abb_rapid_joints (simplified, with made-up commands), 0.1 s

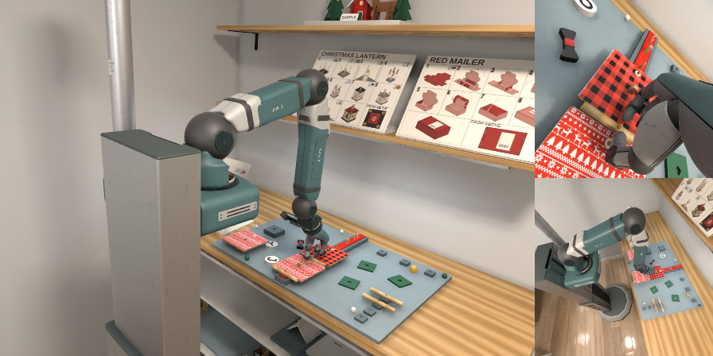R joints 3 66 117 -34 3, 497 -4 919, -11 4 -99, 99 -9 -11, 9, tips 17 28 107, 18 61 107, 6 44 65. Torso joints 905. Base. Camera -484 -718 1582, 68 66 -30, 71 -70 5
MoveAbsJ [2.8,65.6,117.1,-33.6,2.9], v10, fine, tool0;
g_MoveTo 9.2;
Set_thumb [16.7,28.4,106.6];
Set_index [18.4,60.8,107.2];
Set_middle [6.4,44.4,64.7];
Set_torso [904.7];
Set_base [0.0,0.0,0.0];

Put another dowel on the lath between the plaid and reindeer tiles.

MoveAbsJ [2.8,60.2,120.8,-31.9,2.9], v300, fine, tool0;
g_MoveTo 9.8;
Set_thumb [16.7,28.9,106.8];
Set_index [17.4,62.8,107.2];
Set_middle [6.4,43.9,67.1];
